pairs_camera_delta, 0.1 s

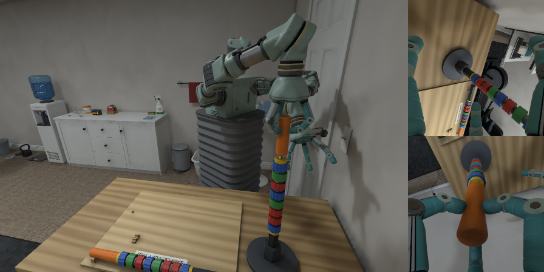R 218 -9 556, 4 94 35, 88 -20 44, 23, tips 0 -22 131, 17 8 131, -16 8 131. L 382 105 742, 9 94 -32, 54 -31 -78, 142, tips 0 82 147, 71 -41 147, -71 -41 147. Base. Camera 671, -4 -93 -35

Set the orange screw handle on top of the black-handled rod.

R: position x=+0 y=+7 z=+1 rotation rx=+1.3 ry=+34.6 rz=+13.0 grip=-15 thumb thumb_x=+0 thumb_y=+7 thumb_z=-3 index index_x=-9 index_y=-5 index_z=-5 middle middle_x=+8 middle_y=-5 middle_z=-4 | L: position x=+0 y=+1 z=-1 middle middle_x=+0 middle_y=+0 middle_z=+0 | base forward=+0 left=+0 turn_left=+0.0
